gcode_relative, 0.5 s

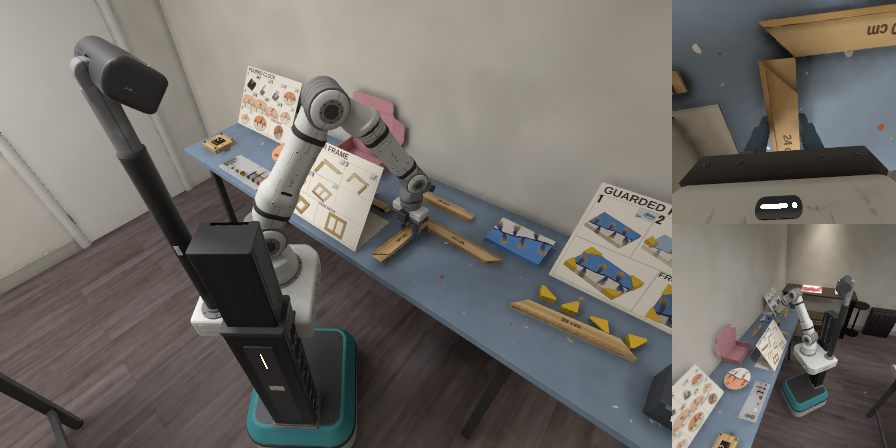R 220 -428 904, 0 -1 -100, -70 -71 1, 40. Base. Camera -620 -291 1758, 72 9 -69, 5 -100 -7

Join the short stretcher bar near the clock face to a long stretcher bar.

G91 G1 X9.0 Y0.1 Z-30.4 A-0.1 B-0.1 C0.5 S24.7
